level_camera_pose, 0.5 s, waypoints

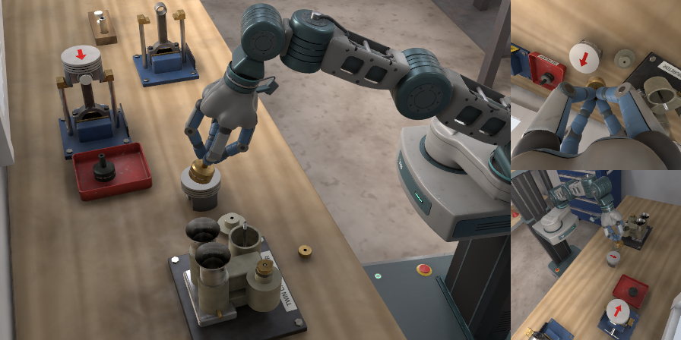R -64 707 864, -33 94 -2, 0 -2 -100, 6, tips 0 -13 156, 13 0 157, 0 12 156, -12 0 157. Camera 875, 2 65 76, 100 -3 0
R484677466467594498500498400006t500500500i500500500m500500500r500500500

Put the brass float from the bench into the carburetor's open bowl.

R501669432500600500495500400000t500513493i478499486m500480488r523499486
